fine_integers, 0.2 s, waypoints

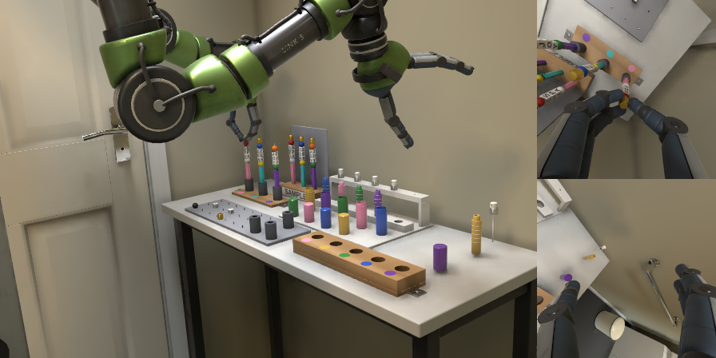R 578 -348 300, 78 -24 -58, 47 -39 79, 126, tips 0 -75 146, 12 74 147, -12 74 147. L 653 365 167, 0 -1 -100, -47 88 -1, 3, tips 0 10 145, 12 -12 146, -12 -7 146. Base. Camera -174 -952 416, 55 80 -24, 81 -58 -7
57849,-34806,29970,20129,11492,8274,12610,0,-7485,14559,1151,7368,14672,-1151,7368,14672,65306,36525,16717,7535,-30497,128,285,0,1035,14527,1151,-1218,14646,-1152,-702,14625,0,0,0

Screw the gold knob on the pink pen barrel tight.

57845,-34814,29972,20130,11489,8282,12610,0,-7483,14560,1152,7360,14675,-1151,7360,14675,65476,36576,16726,-9047,-30079,156,0,0,387,14233,1152,-548,14399,-1151,-310,14408,-3,-32,-4
